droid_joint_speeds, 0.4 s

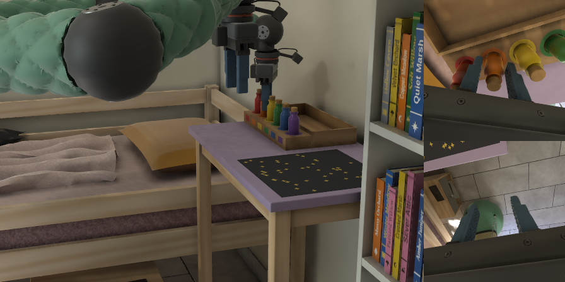R joints 101 63 -87 117 -81 98 -124, 667 -331 1014, 0 0 -100, -3 -100 0, 50. L joints 90 29 -94 72 91 -86 10, 960 151 848, 0 0 -100, -55 -83 0, 36. Torso joints 547. Base. Camera 194 -1469 1249, 33 90 -27, 94 -35 -1

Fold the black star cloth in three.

[-0.01, -0.11, -0.11, -0.21, -0.12, -0.11, 0.52, 0.54, 0.17, -0.06, 0.02, 0.00, 0.11, -0.14, -0.07, 0.67, -0.005, 0.000, 0.000, 0.000]
